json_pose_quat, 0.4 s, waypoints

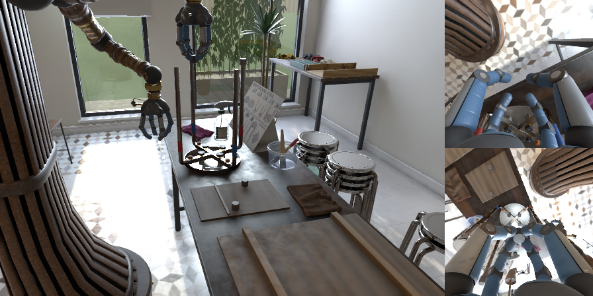R 536 45 505, 0 0 -100, -34 94 0, 21, tips 0 -20 177, 21 -1 178, 0 21 178, -20 0 178. L 392 292 109, 0 0 -100, -26 96 0, 51, tips 0 36 179, 36 0 178, 1 -36 179, -36 0 179. Base. Camera 301 -1199 685, 24 88 -40, 96 -26 1
{"right": {"position": [0.536, 0.045, 0.505], "rotation": [0.002, 0.172, -0.985, 0.000], "gripper": 0.021, "thumb": [0.000, -0.020, 0.177], "index": [0.021, -0.001, 0.178], "middle": [0.000, 0.021, 0.178], "ring": [-0.020, 0.000, 0.178]}, "left": {"position": [0.392, 0.292, 0.109], "rotation": [0.001, -0.133, 0.991, -0.001], "gripper": 0.051, "thumb": [0.000, 0.036, 0.179], "index": [0.036, 0.000, 0.178], "middle": [0.001, -0.036, 0.179], "ring": [-0.036, 0.000, 0.179]}, "base": [0.000, 0.000, 0.000]}

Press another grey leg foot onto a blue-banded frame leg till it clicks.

{"right": {"position": [0.552, 0.159, 0.550], "rotation": [0.001, 0.172, -0.985, -0.002], "gripper": 0.007, "thumb": [0.000, -0.005, 0.169], "index": [-0.003, 0.000, 0.164], "middle": [0.000, -0.002, 0.164], "ring": [0.003, 0.000, 0.164]}, "left": {"middle": [0.001, -0.036, 0.178]}}
